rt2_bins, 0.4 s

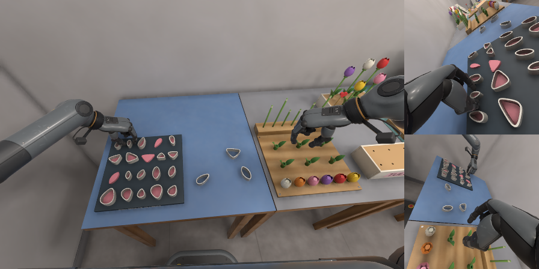R 436 -322 174, -2 0 -100, 45 89 0, 19, tips 16 22 124, 26 71 125, 6 44 75, -13 40 67. L 552 280 35, 2 -2 -100, -37 93 -2, 11, tips 17 -27 124, 25 -65 125, 6 -44 72, -13 -40 65. Base. Head -2 52. Camera 125 -2 617, 61 -2 -79, -3 -100 0

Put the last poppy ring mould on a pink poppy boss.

0 128 128 128 128 128 128 204 128 128 128 128 128 128 128 128 128 128 128 128 127 126 149 128 128 128 224 128 128 128 128 128 128 128 128 128 128 128 129 128 128 128 128 128
